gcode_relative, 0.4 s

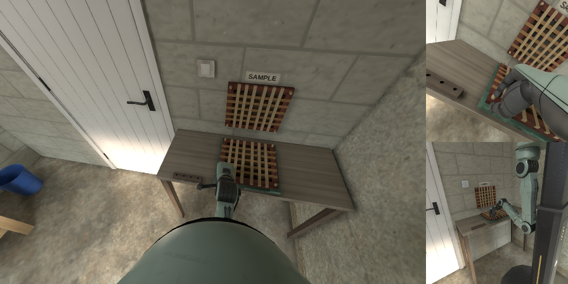R 505 -20 65, 19 10 -98, 97 -18 17, 7, tips 19 37 149, 21 75 150, 8 52 90, -14 48 80. Base. Head 1 49. Camera 105 2 796, 66 1 -75, 2 -100 0

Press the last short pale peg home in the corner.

G91 G1 X-1.4 Y0.1 Z14.6 A-0.1 B0.1 C0.2 S29.0
M100 (thumb) 0.0 -13.2 0.0
M100 (index) -1.8 18.3 -0.4
